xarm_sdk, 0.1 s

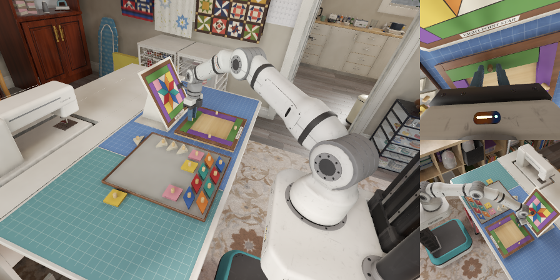R 605 -475 43, 0 -1 -100, -19 -98 1, 28. Base. Camera 270 488 662, 18 -78 -59, -94 -31 12
arm.set_servo_cartesian([604.7, -474.5, 43.5, 179.7, 0.0, -11.1])
arm.set_gripper_position(213)
base.move(0.0, 0.0, 0.0)

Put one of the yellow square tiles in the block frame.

arm.set_servo_cartesian([605.7, -473.3, 50.9, 179.7, -0.1, -11.0])
base.move(-0.1, 0.0, 0.0)
